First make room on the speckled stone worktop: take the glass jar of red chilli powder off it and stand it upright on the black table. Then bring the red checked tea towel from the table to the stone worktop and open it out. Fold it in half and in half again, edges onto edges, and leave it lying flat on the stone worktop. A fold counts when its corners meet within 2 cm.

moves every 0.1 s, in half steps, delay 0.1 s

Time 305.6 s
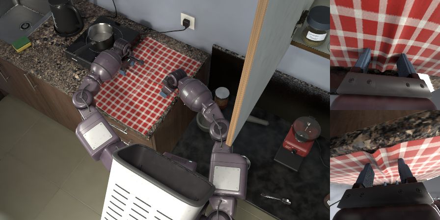C558 R489865509467591524442500418060e548825424 L433867548500600500442500418060e391832472

hold
hold
R498506501500500500490 L501504502500500500490
R498506501500500500490 L501504502500500500490
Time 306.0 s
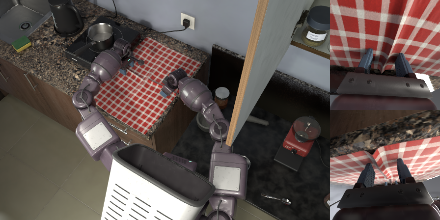C558 R489865509466591524442500418049e548825424 L433867548500600500442500418050e391832472

R499506503500500500497 L501504502500500500497
hold
hold
hold
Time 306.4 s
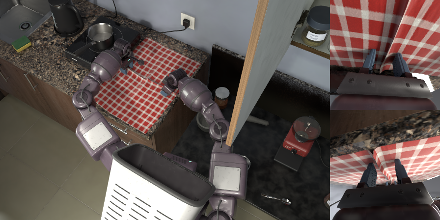C558 R489865509467591524442500418044e547825424 L433867548500600500443500418044e391832472

R500506500500500500490 L500504500500500500490
R500506500500500500490 L500504500500500500490
R501506502500500500497 L499504503500500500497
hold
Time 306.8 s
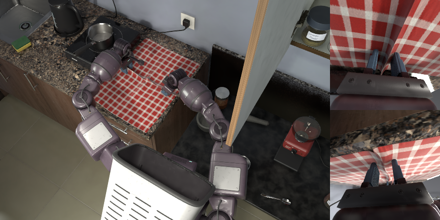C558 R489865509467591524442500418031e548825424 L433867548500600500443500418031e391832472

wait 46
R499506503500500500490 L500504500500500500490
R499506503500500500490 L500504500500500500490
R500506500500500500490 L501504502500500500490
R500506500498500501493
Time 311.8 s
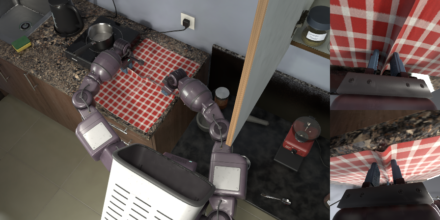C558 R489865509467591524442500418021e548825424 L433867548500600500442500418027e390832472

L501504502500500500497
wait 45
R499506503500500500491 L500504500500500500491
L500504500500500500491
L501504502498500501491
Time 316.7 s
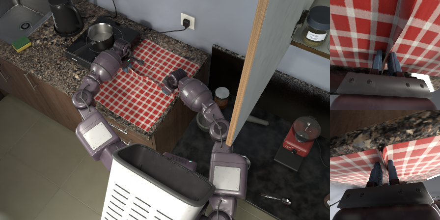C558 R489865509466591523442500418017e547825424 L433867548500600501442501418018e390832472

R500506500
L501504502500500500492
R500506500499500498497
L498504501500500500497
